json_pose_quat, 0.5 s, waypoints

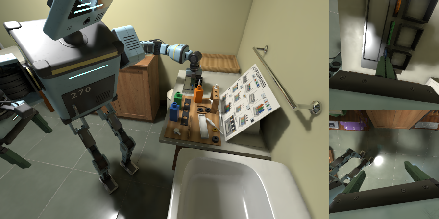R 363 -273 296, 10 12 -99, 75 -66 -1, 110. L 259 662 50, -1 2 -100, 84 54 1, 2. Base. Camera 823 -210 657, -54 54 -64, 72 70 -1
{"right": {"position": [0.363, -0.273, 0.296], "rotation": [0.036, -0.908, -0.412, -0.071], "gripper": 0.110}, "left": {"position": [0.259, 0.662, 0.050], "rotation": [0.007, -0.481, -0.877, -0.007], "gripper": 0.002}, "base": [0.000, 0.000, 0.000]}

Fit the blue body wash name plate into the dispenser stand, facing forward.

{"left": {"position": [0.258, 0.663, 0.042], "rotation": [-0.001, -0.480, -0.877, -0.007], "gripper": 0.000}}
